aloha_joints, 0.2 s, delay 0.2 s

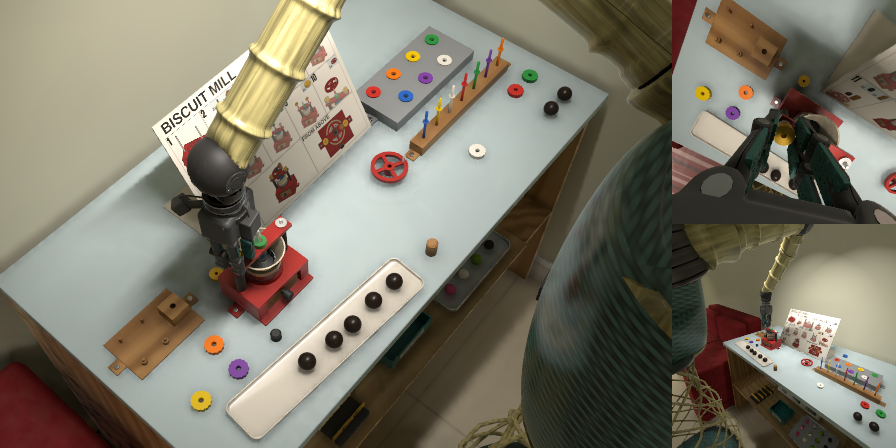R joints 115 5 43 103 -68 -44 -113, 682 87 965, 0 0 -100, 19 -98 0, 22. Torso joints 792. Base. Camera 146 552 2062, 33 -46 -83, -81 -58 0
[2.010, 0.089, 0.749, 1.795, -1.195, -0.766, -1.968, 0.20, 0.792, 0.000, 0.000, 0.000]

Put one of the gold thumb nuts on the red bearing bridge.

[2.005, 0.087, 0.744, 1.794, -1.200, -0.759, -1.965, 0.00, 0.792, 0.000, 0.000, 0.000]
